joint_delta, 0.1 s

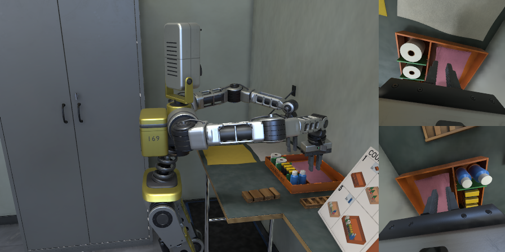R joints 99 19 -107 58 -74 75 -56, 595 -124 91, 9 9 -99, -99 -5 -9, 20. L joints 99 15 -107 59 -75 75 -45, 585 88 90, 10 -8 -99, 99 5 9, 20. Torso joints 438. Base. Camera -30 -1273 674, 8 95 -31, 100 -9 -1

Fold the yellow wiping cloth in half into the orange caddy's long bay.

R512499505497505515498500 L512500507497505515498500 B500500500
